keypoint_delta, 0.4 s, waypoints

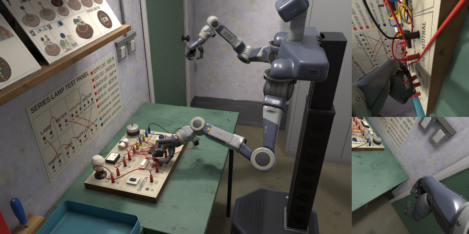R 81 604 1719, -1 100 0, -99 -1 -14, 10, tips 17 29 106, 17 65 108, 6 44 74, -10 40 66, -22 39 59. L -117 812 1024, -42 54 -73, 86 0 -50, 0, tips 17 -36 106, 19 -57 107, 7 -45 63, -10 -43 56, -22 -42 51. Base. Camera 874, -2 50 87, 100 5 0

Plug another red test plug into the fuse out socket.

R499500500496500499505500500t500500500i500500500m500500500r500500500l500500500 L497502503509505500508505499t504488495i502514490m500500500r500501500l501500500 B500500500
